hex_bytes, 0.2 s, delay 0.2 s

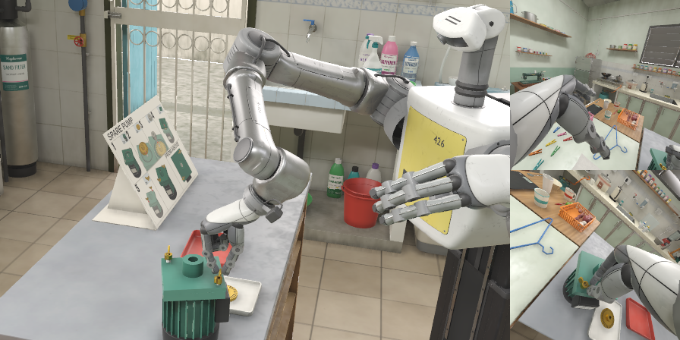R -27 631 1041, 0 100 0, -99 0 15, 0, tips 17 40 134, 18 60 136, 7 48 67, -12 47 60. L 220 328 733, -67 62 40, 69 32 65, 104, tips 9 10 133, 25 -112 135, 7 -113 135, -11 -113 131. Base. Camera 818, 2 38 93, 100 -6 0

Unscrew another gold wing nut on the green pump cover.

82B7C278770F91552FE037F17A38007F285C7FE8007F485080D7D9859800800800800800800000800800800800800800800800800800800800800800800
